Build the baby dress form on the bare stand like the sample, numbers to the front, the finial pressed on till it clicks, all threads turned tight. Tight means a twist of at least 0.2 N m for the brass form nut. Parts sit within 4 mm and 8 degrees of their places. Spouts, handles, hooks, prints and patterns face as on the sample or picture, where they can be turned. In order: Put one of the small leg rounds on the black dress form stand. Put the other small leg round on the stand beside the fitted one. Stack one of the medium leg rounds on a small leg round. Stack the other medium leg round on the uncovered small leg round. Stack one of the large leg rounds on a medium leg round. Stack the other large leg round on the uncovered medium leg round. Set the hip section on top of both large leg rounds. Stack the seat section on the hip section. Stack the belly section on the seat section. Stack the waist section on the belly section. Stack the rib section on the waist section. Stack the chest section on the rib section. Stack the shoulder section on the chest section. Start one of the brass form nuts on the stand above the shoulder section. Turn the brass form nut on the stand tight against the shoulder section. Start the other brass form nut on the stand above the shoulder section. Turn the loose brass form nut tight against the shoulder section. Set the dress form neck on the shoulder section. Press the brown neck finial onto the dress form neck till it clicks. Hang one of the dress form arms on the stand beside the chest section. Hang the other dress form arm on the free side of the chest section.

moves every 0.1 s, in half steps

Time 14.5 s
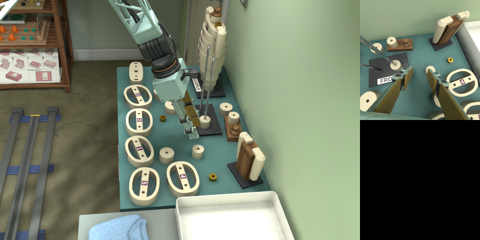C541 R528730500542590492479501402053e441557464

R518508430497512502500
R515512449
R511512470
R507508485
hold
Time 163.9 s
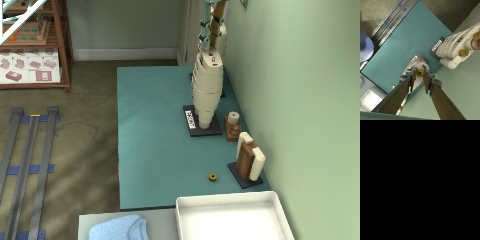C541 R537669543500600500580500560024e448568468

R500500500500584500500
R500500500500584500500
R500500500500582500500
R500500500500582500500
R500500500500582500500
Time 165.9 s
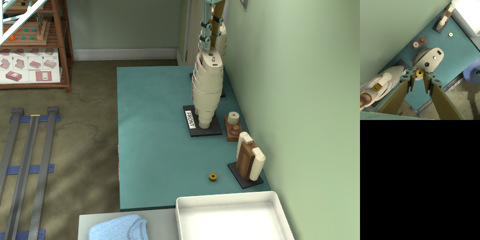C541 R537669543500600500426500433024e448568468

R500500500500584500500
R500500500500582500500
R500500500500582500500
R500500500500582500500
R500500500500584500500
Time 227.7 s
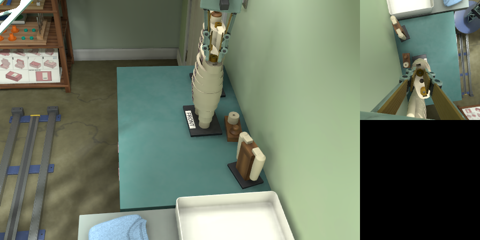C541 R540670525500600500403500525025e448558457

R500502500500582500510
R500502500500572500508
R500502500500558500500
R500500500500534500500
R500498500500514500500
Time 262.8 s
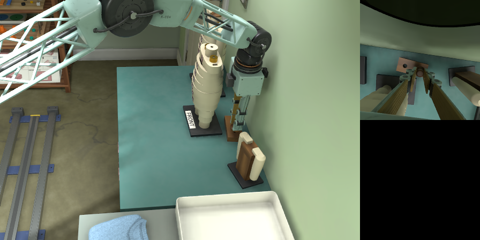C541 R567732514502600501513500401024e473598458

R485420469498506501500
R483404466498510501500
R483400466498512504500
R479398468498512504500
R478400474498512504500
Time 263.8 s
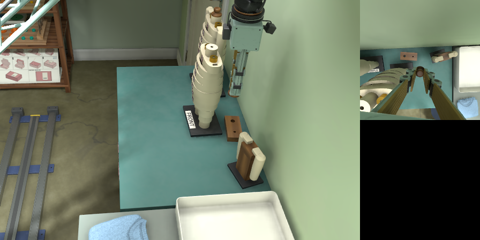C541 R556681501503600501493501400024e456559445

R467400516497512502500
R464404529497514502500
R461412545498514501500
R462424560500512503500
R463444579500512503500
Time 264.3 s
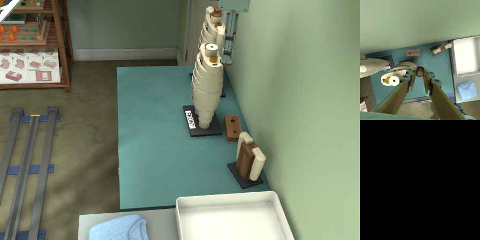C541 R547657510503600500481501402024e447551447

R464462590500512503500
R468482592501508502500
R475498585501506502500
R482508564
R489512543
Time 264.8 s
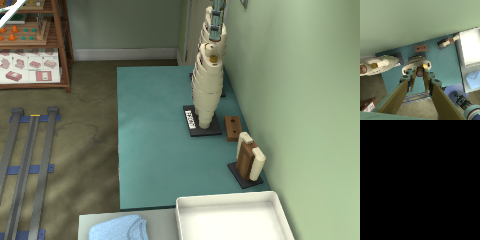C541 R539652531501600499474499403024e445558460

R495510521
R500510507
R501510502
R500510500
hold
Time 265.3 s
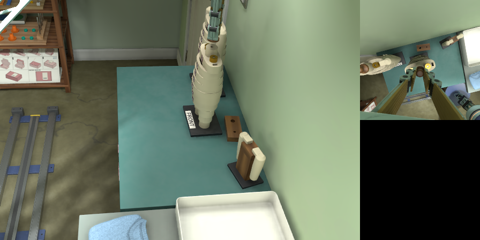C541 R539654534501600500474500403024e446559461

hold
hold
R500508500
R500518500
R500520500
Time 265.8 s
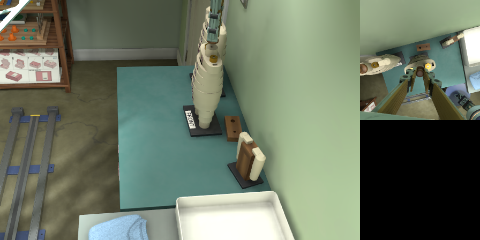C541 R539656534501600500474500403024e445559461

R500514500
R500510500
R500508500
R500508500
R500506500
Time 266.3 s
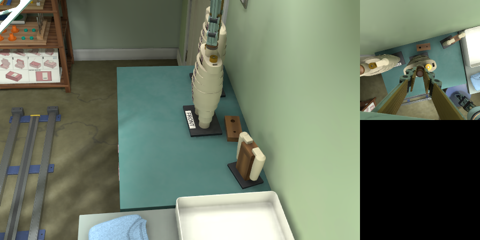C541 R539659534501600500474500403024e446560461

R500506500
hold
hold
hold
R500506500
R500512500
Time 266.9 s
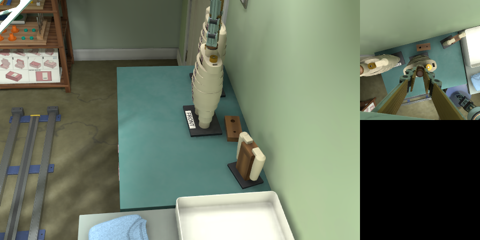C541 R538660534501600500474500403024e446560461

R500518500
R500520500
R501528502
R501536502
R501542502
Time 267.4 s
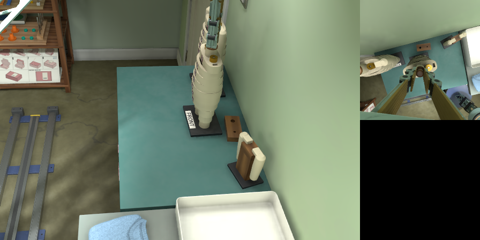C541 R539662534502600500474501403024e446560461

R501546502
R501546502
R501548502
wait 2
R501536502
R501524502
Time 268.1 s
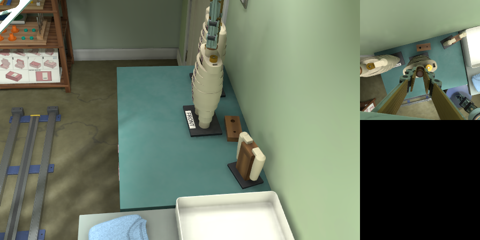C541 R539662534502600500474500403024e446560462

R500510500
R500498500
R500490500
R500484500
R500486500
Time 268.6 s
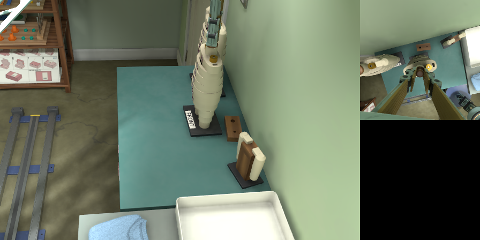C541 R539660534501600500474500403024e446560461

hold
hold
hold
R500506500
R500512500
R500514500
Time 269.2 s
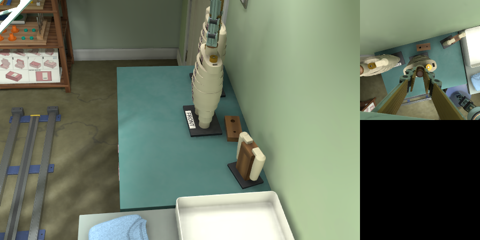C541 R539660534501600500474500403024e446560461

R500510500500500500512
hold
hold
hold
hold
hold
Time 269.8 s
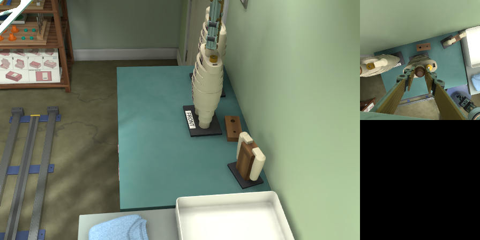C541 R539662534501600500474500403036e446560461

R500484500
R500470497
R507464485
R516474471500502500500
R531488443500510500500
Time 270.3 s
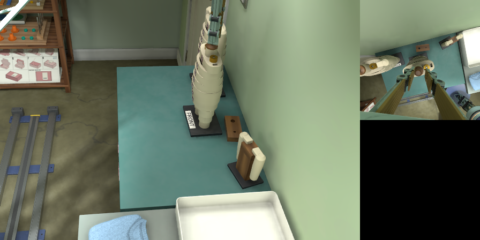C541 R540656531501600500474500403036e446558459

R542498415501522502500
R551512399504530502500
R552526398504536502500
R550538402504538502500
R549544403503538500497
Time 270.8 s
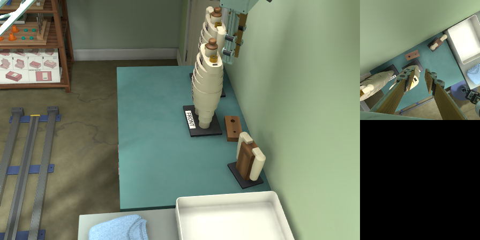C541 R552660507500600503449502414036e452555445

R547550404503538500500
R544556411503538500500
R544564414502538499500
R542570415502540499500
R539574420502540499500
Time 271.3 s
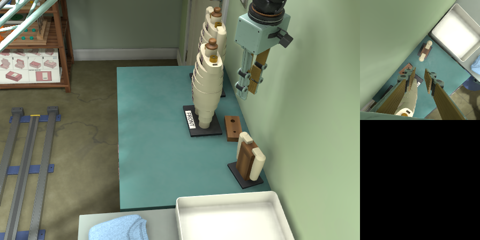C541 R564675483500600506422504438033e460556432

R539580427503538498500
R533580437503534498500
R527574446502528496500
R521568458500518497500
R514558468499510498500
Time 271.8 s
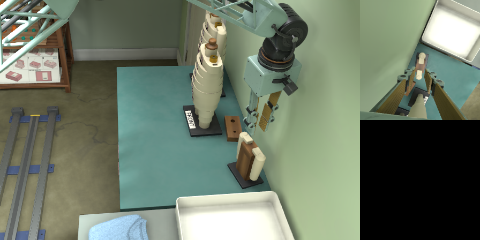C541 R572696467502600508408505462033e469563424

R511546477
R508536487
R504522492
R504512495
hold
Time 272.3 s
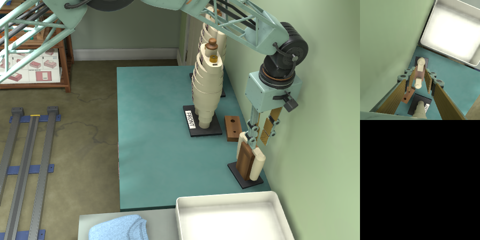C541 R574704463503600508407506463033e472566423

hold
hold
hold
hold
R499516498
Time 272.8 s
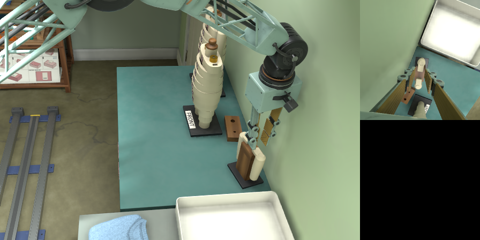C541 R574704463503600508407506463033e472566423

R499530498
R499538498500498500500
R500530500
R500522500
R500516500
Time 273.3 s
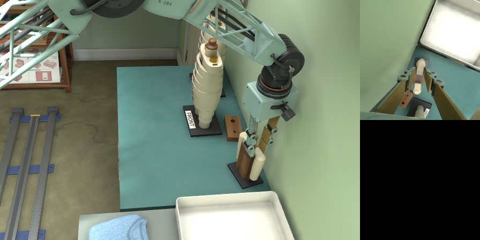C541 R574712463503600507408506462033e474570424

hold
hold
hold
R500500500500500500479
hold
hold
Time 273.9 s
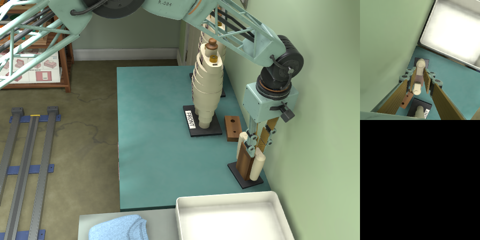C541 R574713463503600508408506462023e474570424

hold
hold
hold
R498494501496500498500
R498486501492500496500
R498470501
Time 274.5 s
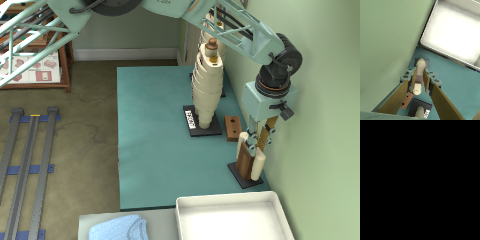C541 R574711463505600505408507462023e473569425

R500456500494500499500
R501442492
R504430485498502501500
R503412483501504502500
R497398492500508503500
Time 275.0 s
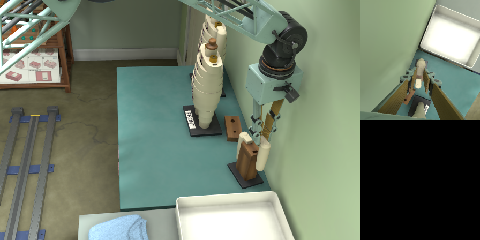C541 R574695461506600503407507464023e468561423

R484392512500508503500
R473398534497508502500
R463412554497508502500
R455424567497510502500
R449438579500510503500
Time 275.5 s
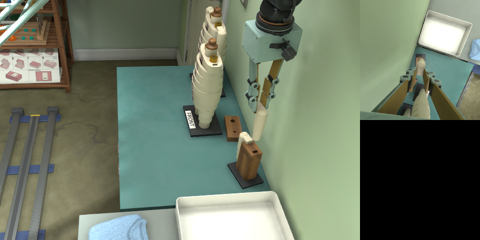C541 R567670470505600502404506471023e458551426

R446450586500508503500
R444460590500508503500
R444466593500508503500
R446476596500508503500
R447484597501508504500
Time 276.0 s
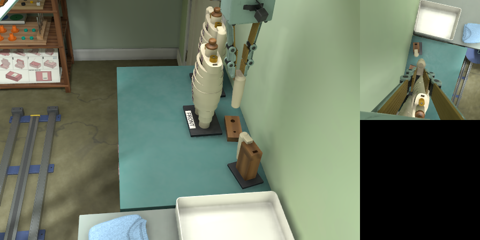C541 R552659494504600500402504479023e448547438

R451494592502508503500
R456502583501506502500
R467508571
R477514556
R485514541
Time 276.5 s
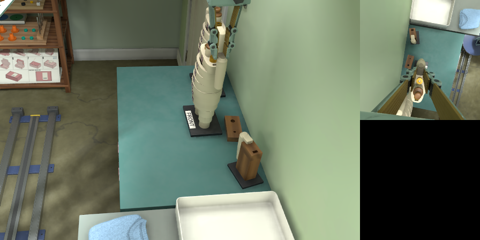C541 R542660514503600499401503483023e444550450

R492510526
R497506512
R499506506503502500500
R500502503
hold
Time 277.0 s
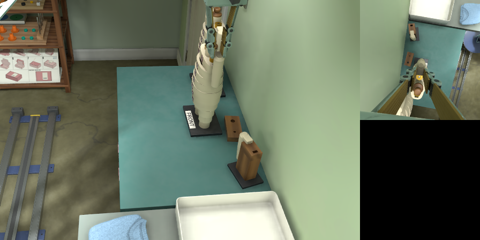C541 R541662518503600501401503484023e444551451

hold
hold
R499508498
R499516498
R500520500
R500514500
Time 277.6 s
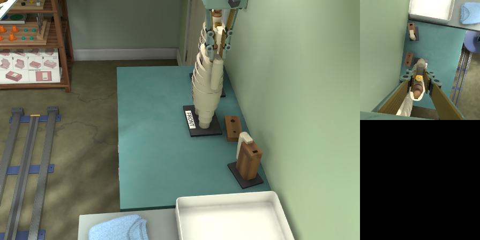C541 R541664518503600501401503484023e445551452

R500510500
R500508500
R501514502
R500516500
R500514500
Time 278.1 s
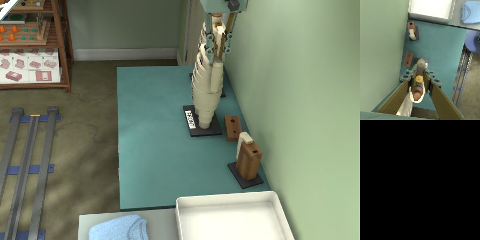C541 R541667518503600501401503484023e445552452

R500510500
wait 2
R500512500
R500516500
R500522500
R500524500
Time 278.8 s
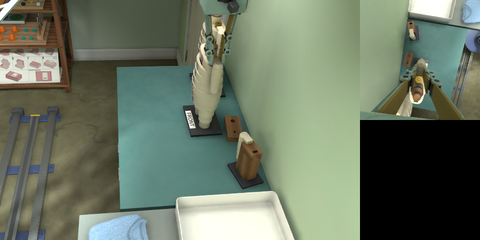C541 R541668518503600501401503484023e445552452

R500526500
R500524500
R500522500
R500522500
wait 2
R500512500
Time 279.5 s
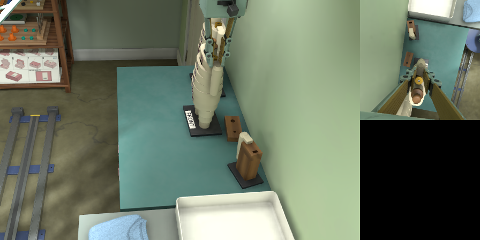C541 R541670518503600501401503484023e446553452

R500502500498500501511
R500500500
hold
hold
hold
